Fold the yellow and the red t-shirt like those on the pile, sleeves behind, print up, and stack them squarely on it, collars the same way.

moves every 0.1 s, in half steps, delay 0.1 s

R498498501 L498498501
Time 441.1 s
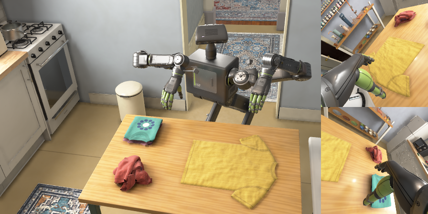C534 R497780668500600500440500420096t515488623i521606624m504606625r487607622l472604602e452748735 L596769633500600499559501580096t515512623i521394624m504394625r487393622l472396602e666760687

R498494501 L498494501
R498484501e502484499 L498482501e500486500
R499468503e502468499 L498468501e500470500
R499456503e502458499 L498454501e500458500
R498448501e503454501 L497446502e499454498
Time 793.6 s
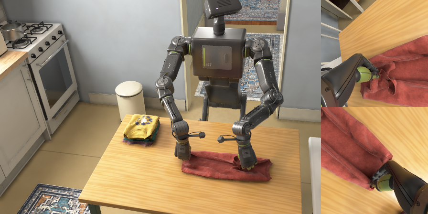C534 R510830620521572566479569431000t514540625i519553626m503550626r488547622l472549609e485760678 L574826587513590542488459591000t515459626i522447626m502453626r487454622l472451609e618772647

hold
hold
hold
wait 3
L500500500
L498502497
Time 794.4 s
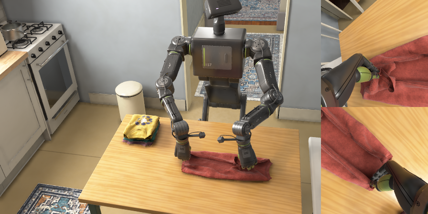C534 R510830620520572566479569431000t514540625i519553626m503550626r488547622l472549609e485760678 L574826587513590542489460591000t515459626i522447626m502453626r487454622l472451609e618772647

L497502495
L497500495
hold
hold
hold
hold
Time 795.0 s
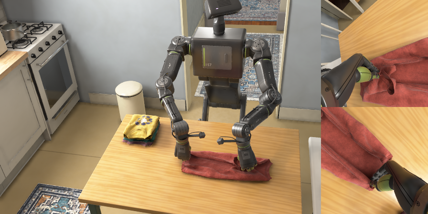C534 R510830620520572566479569431000t514540625i519553626m503550626r488547622l472549609e485760678 L573827585513590542489460591000t515459626i522447626m502453626r487454622l472451609e616772646

Rt504527487i500483493m501494496r500501500l500501500 Lt503468487i498517493m503506496r500498500l500498500
R499496503498500501500t502511494i502498498m501503498r500507500l499507501 Lt501487495i499504498m501495499r500493500l499491501
Rt501493499i502509499m501510500r500517500l499517501 L501496502498500501500t500509499i500490500m501483499r500484501l499479501
R499494503498500501500t501486500i503514499m500515501r500519500l500519500 L500494500t500515499i500484499m500481499r500483500l500480500
R499494503497500499500t500483501i501514499m500514500r500513500l501513499 L498494501497500499500t500519498i500484498m501482499l501486499
R498494501497500499500t500489501i500508500m500509500r500506500l501506499 L498492501496500501500t500513499i500490499m501491500r500492499
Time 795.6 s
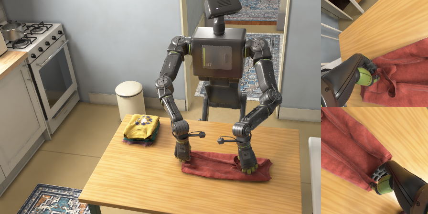C534 R510829620520573565479568430021t515529624i521565625m504564625r488566622l472568609e484760678 L573827585512591541489461591023t515471625i521433626m504433625r487436622l472430610e616772646

R500494500498500501500t500497500i500502500m500503500 Lt500505500i500497500m500497501r500494500
R500492500497500502500 L500494500498500501500m500501500
R499492498491500504500 L500492500492502503500i500501500m500501500
R498490497485500503500e474488508 L500488500489504505500
R497488495483500504500 L500488500489506505500
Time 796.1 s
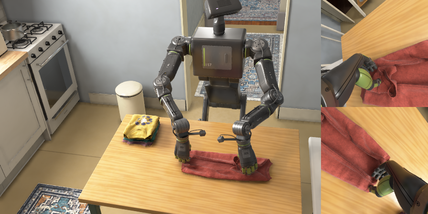C534 R509828619518577561477564426027t515526624i521568625m504568625r488568622l472570609e482759679 L573826584511593536491465593031t515476625i521430625m504431625r487430622l472428609e618773647

R495488493482500505500 L499486498487506506500e523500501
R497488495482500505500 L500486500487506506500
R498486497482500505500 L503484501487506506500
R501482502480500506500 L502484503486508507500
R502480506478500507500 L503482505485512506500
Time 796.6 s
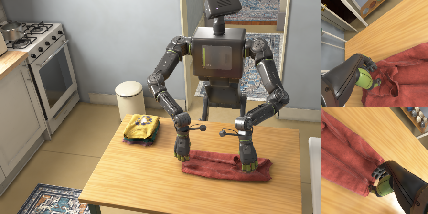C534 R509825616513588545474547415027t515526624i521568625m504568625r488568622l472570609e472756682 L573822583507597522499478597030t515476625i521431625m504431625r487430622l472428609e628774648

R502478506477500506500 L506480508485514506500
R502476506476500507500 L507476510485516506500
R503476508476500507500 L510476510485514506500
R502474511477500506500 L511476509484514508500
R505470511477500506500 L513474513484514508500
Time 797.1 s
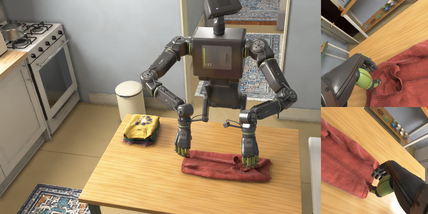C534 R509820617508596526472527408027t515526624i521568625m504568625r488568622l472570609e465754686 L575817584504600508513491599030t515476625i521431625m504431625r487430622l472428609e637775651

R505470511477500506500 L512474514487514506500
R503480508486500505500e491486504 L507484510492508503500
Re501490497 L502494503
L500498500500500500500
hold
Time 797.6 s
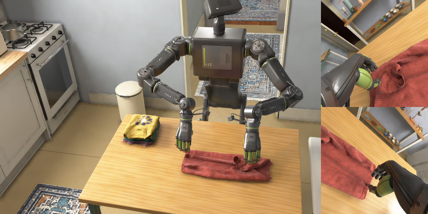C534 R510816617504599513471514405027t515526624i521568625m504568625r488568622l472570609e460751689 L577813585500600500521500598030t515476625i521431625m504431625r487430622l472428609e645776654

hold
hold
L485498513500504500500t500493500i500511500m500511500r500511500l500511500
L470500523500506500500
L466504525500508500500i500505500m500505500r500506500l501506500
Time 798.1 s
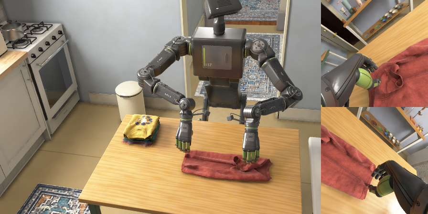C534 R510816617504599513471514405027t515526624i521568625m504568625r488568622l472570609e461751689 L575813587500600500523500597022t515473625i521436626m504436626r487435622l472434610e644776654

L473506524500508500500t500495500i500503500m500503500r500503500l501503500
L480508521500508500500t500497499m500501500r500501500
L486508519500506500500t501489496i499507498m500504498
L492512517500504500500t500495498i500503499m500502499
L497516517t500489497i500505498m500503499
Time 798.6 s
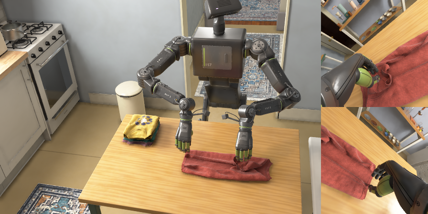C534 R510816617504599513471514405027t515526624i521568625m504568625r488568622l472570609e461751689 L569816592500600500529500596005t516463623i521444624m504442624r487441622l473439610e642778655

L500518514t501486496i500506498m500504499
L501520516t501485495i499507498
L504516519t500506502i500497501m500498501
L505510521t499510503i500497501e512500507
L507508524t500510503i500497501
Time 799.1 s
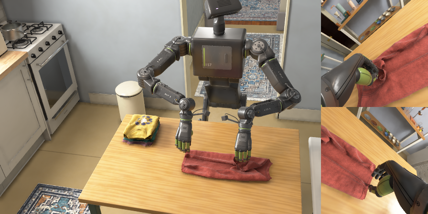C534 R510816617504599513471514405027t515526624i521568625m504568625r488568622l472570609e461751689 L569821596500600500529500596000t515457622i521444624m504444624r487441622l473439610e644780657

L508506526
L508506526
L507506524
L505506521
L505508518
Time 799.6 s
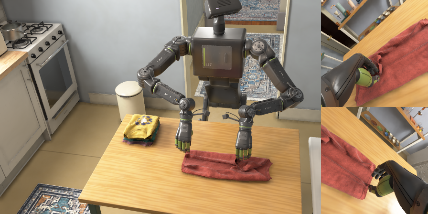C534 R510816617504599513471514405027t515526624i521568625m504568625r488568622l472570609e461751689 L571824602500600500529500596007t515465624i521442625m504442625r487441622l473439610e648781660

L504508517
L503508515
L503508515
L503506512
L501502509
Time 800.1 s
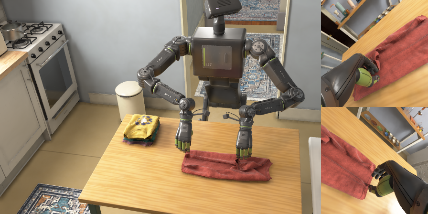C534 R510816617504599513471514405027t515526624i521568625m504568625r488568622l472570609e461751689 L572827606500600500529500596007t515465624i521442625m504442625r487441622l473439610e650782662

L501500504
hold
hold
L498490501t500506500i500494500m500493500r500494500l500494500
L498482501t500510500i500490500m500489500r500492500l501493500
L498476501r500491500l500493500
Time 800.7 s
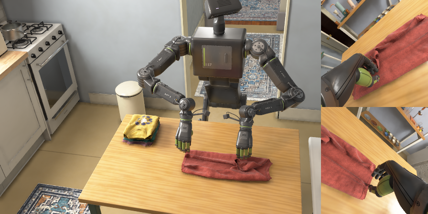C534 R510816617504599513471514405027t515526624i521568625m504568625r488568622l472570609e461751689 L573827607500600500529500596010t515466624i521441625m504441625r487440622l473438610e651783663

L500478500l500494499
L499478498
L498478497l500498500
L493478493502500499500
L489480488506500498500
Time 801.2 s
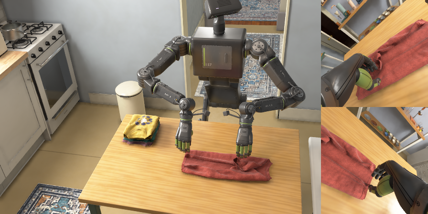C534 R510816617504599513471514405027t515526624i521568625m504568625r488568622l472570609e461751689 L572821606500600500529500596027t515474624i521432625m504431625r487431622l473429609e650781661

L482480481508500497500
L476478473506500498500
L471478469506500498500
L470480467506500498500
L482486481
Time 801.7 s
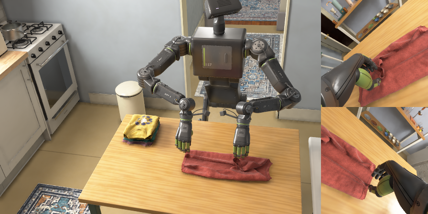C534 R510816617504599513471514405027t515526624i521568625m504568625r488568622l472570609e461751689 L567816600502600507529493595028t515475624i521432625m504431625r487431622l473429609e642778655

L495494496
L501498502500500500500
hold
hold
R500496514497490499500 L483498490502502499500
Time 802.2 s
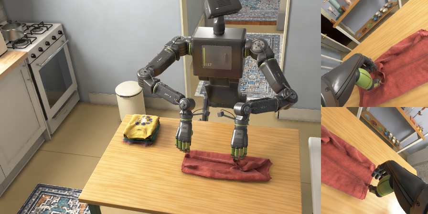C534 R510816617504599513471514405027t515526624i521568625m504568625r488568622l472570609e461751689 L565814597502600509529491595028t515475624i521432625m504431625r487431622l473429609e638777653

R504494527496480501500 L468500478504504499500
R503494529496478501500 L461500475506504498500
R505494528496478501500 L464502479505504497500
R505494528496478501500 L468504481505504497500
R508494529496476501500 L472504480504504499500
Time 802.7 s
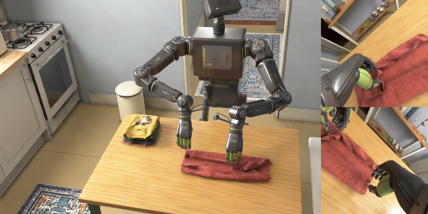C534 R510815623502599510486510401027t515526624i521568625m504568625r488568622l472570609e456750693 L557815592505599513532486594028t515475624i521432625m504431625r487431622l473429609e628776649

R506494527497476499500 L477506484504504499500
R506492527497478499500 L481506486506506498500
R507492524494478499500 L485508489506506498500
R506494523494478499500 L488508493504504499500
R506494523496476501500 L491514497504502499500
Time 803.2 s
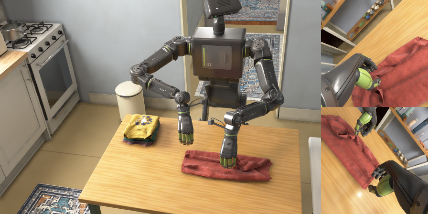C534 R512813629500600506508506401027t515526624i521568625m504568625r488568622l472570609e450750699 L551817587507598518536480591028t515475624i521432625m504431625r487431622l473429609e618773647

R507494524496474501500 L493520497503500498500
R509492523496474498500 L496526498
R507494522496476498500 L496528498503500498500
R505494518496476498500e489486512 L499526498504500499500
R504496517496474498500e491486511 L500520500503500501500
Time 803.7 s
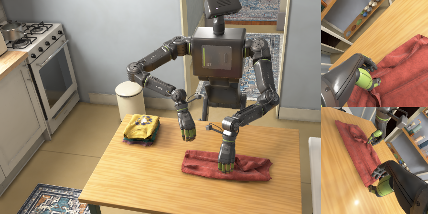C534 R514812635499600502532502405027t515526624i521568625m504568625r488568622l472570609e446749704 L549824586509597522536476590028t515475624i521432625m504431625r487431622l473429609e613774647

R506496513497476499500 L503514505502500499500
R508498512500480500500 L503506512
R507498510500480500500 L506504520e516504501
R507498507500480500500 L510502525
R507498507500482500500 L509500528
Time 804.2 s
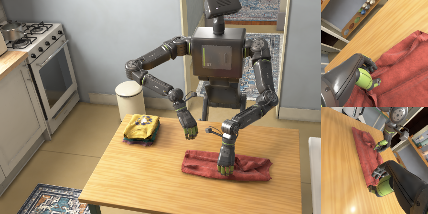C534 R515812638500600500552500414027t515526624i521568625m504568625r488568622l472570609e444746707 L549828588510597524536474589028t515475624i521432625m504431625r487431622l473429609e614775648

R509498506500482500500 L509500528
R506498505500482500500 L510500525
R505498504500484500500 L507500522
R505498504500486500500 L507500522
R508496504500486500500 L509498523
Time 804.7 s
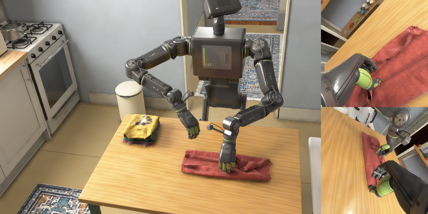C534 R516812639500600500566500425027t515526624i521568625m504568625r488568622l472570609e444745706 L552829594510597524536474590028t515475624i521432625m504431625r487431622l473429609e620778650

R508496504500484500500 L509498523
R505498504500486500500 L506498523
R502500503500492500500 L505498514
hold
R501498502
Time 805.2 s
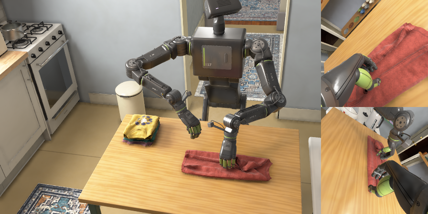C534 R518812640500600500574500433027t515526624i521568625m504568625r488568622l472570609e445744705 L553829599509597524536474590028t515475624i521432625m504431625r487431622l473429609e624780651

hold
hold
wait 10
R508498502500496500500t500498500i500502500m500502500r500502500l500502500 L502480503497504502500t500501500i500499500m500499500l500499500
R517498503500490500500 L502462503491510504500
R527498504500486500500 L505454504489518505500
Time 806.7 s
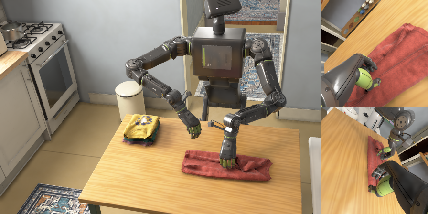C534 R518812640500600500575500434027t515526624i521568625m504568625r488568622l472570609e445745705 L553827600509597523537475589028t515475624i521432625m504431625r487431622l473429609e624779651

R531498503500486500500 L508456504489522505500
R530498501500488500500 L512462504490526507500
R526498502500490500500 L516472501495528506500
R523498501500492500500e511498485 L517478500496530505500
R521498503500494500500e513498484 L517478500496530505500
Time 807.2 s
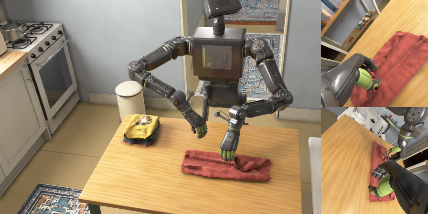C534 R525812640500600500582500443030t515524624i521569625m504569625r488569622l472572609e449745700 L556817599508599512557485581029t515475624i521431625m504430625r487431622l473428609e632777651

R521496503500492500500e513496484 L522480500496530505500
R521498503500492500500e511504488 L524482500498530504500
R523498501499492498500e513504487 L526482499496530505500
R521498503500492500500e513504487 L526486499496528505500
R520498501498492501500e513502487 L526488499496528505500
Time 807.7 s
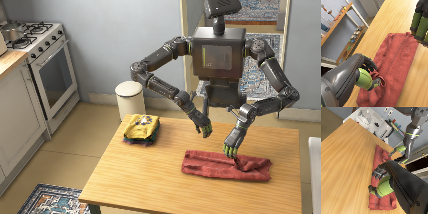C534 R531812640501600500586500450030t515524624i521569625m504569625r488569622l472572609e452745696 L561813599507600507579491561029t515475624i521431625m504430625r487431622l473428609e640774652

R523498501500492500500 L527490501496530505500
R526498502500492500500 L527492501496530505500
R530498501500492500500 L526494502498530504500
R530498499500492500500 L524496500497530502500
R533498499499494498500 L524496500497530502500
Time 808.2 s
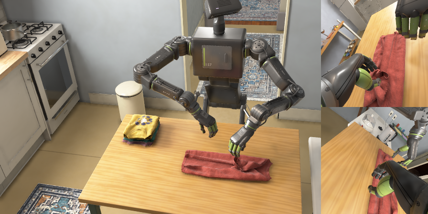C534 R538812640500600500590500457030t515524624i521569625m504569625r488569622l472572609e456746692 L569811598504600502593496537029t515475624i521431625m504430625r487431622l473428609e646772653

R539500500499494498500 L526498502499530503500
R545500498500492500500 L528498505499530503500
R549500498498492501500 L528498505499530503500
R554500497498492501500 L529500507498530501500
R557502495500494500500e547504470 L526500506498530501500
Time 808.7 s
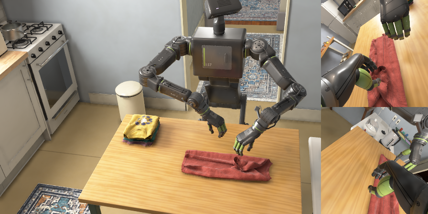C534 R551812639500600500593500464030t515524624i521569625m504569625r488569622l472572609e466748684 L577811598501600500600499506029t515475624i521431625m504430625r487431622l473428609e649771654

R560502495500494500500e552504469 L526500506501530502500
R560502493499492498500e551506472 L523500509501530502500
R560504493499492498500 L520502511498528501500e497492492
R561500490 L514500510498522501500
R564500490500498500500 L513500508500516500500
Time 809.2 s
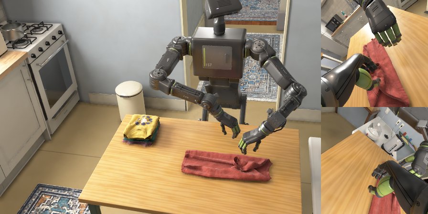C534 R566814636500600500595500470030t515524624i521569625m504569625r488569622l472572609e478749678 L583812600500600500598500481029t515475624i521431625m504430625r487431622l473428609e648770653

R565502489500498500500 L511506509500510500500
R569504487 L510508510
R571504483e576528487 L508508512500502500500
R571504483e574538495 L507508510
R559502487e563536500 L503508508500502500500
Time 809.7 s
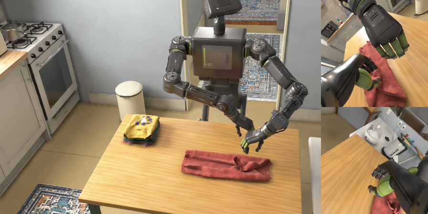C534 R585815632500600501596500471030t515524624i521569625m504569625r488569622l472572609e496753673 L586814602499600500596501472029t515475624i521431625m504430625r487431622l473428609e650770654

R540500492e549522501 L500506507
R519500496
hold
hold
hold
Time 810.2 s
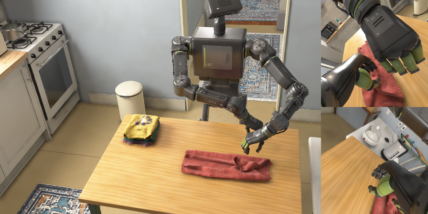C534 R595816629500600501596500471030t515524624i521570625m504569625r488570622l472572609e507758673 L587816603499600500596501471029t515475624i521431625m504430625r487431622l473428609e650771655

hold
hold
B503503500
B513510500
R500498500 B526519500
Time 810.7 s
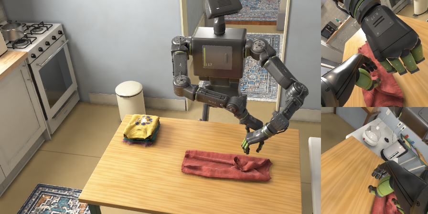C534 R596815629500600500596500471030t515524624i521570625m504569625r488570622l472572609e507758672 L587815602499600500596500471029t515475624i521431625m504430625r487431622l473428609e651771654

L503504493502500499500 B536527500
B540531500
B540530500
B533525500
B522517500
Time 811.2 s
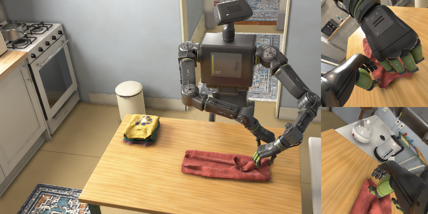C534 R605817604500600501596500471030t515524624i521570625m504569625r488570622l472572609e515758651 L597817577500600501596501471029t515475624i521431625m504430625r487431622l473428609e658771632

B508506500
hold
hold
hold
hold
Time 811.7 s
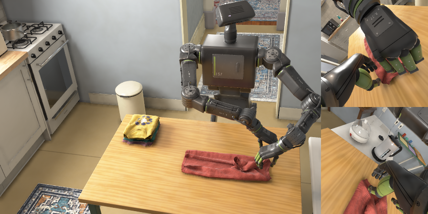C534 R605815602500600500596500471030t515524624i521570625m504569625r488570622l472572609e516757644 L597815575500600500596500471029t515475624i521431625m504430625r487431622l473428609e662771626

hold
hold
L496494505
hold
hold
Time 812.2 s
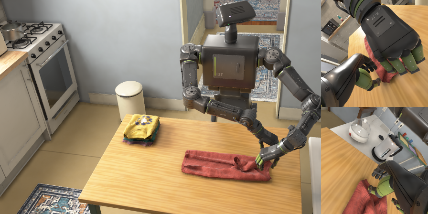C534 R606816601500600500596500471030t515524624i521570625m504569625r488570622l472572609e517758644 L598816574500600500596500471029t515475624i521431625m504430625r487431622l473428609e661771626

R499504506 L498504501
R499512506501500502500 L499512498501500502500
R498522508501500504500 L499522498501500504500
R497526509e509524506 L499526498
R498528511499500503500e507532510 L498528501499500503500
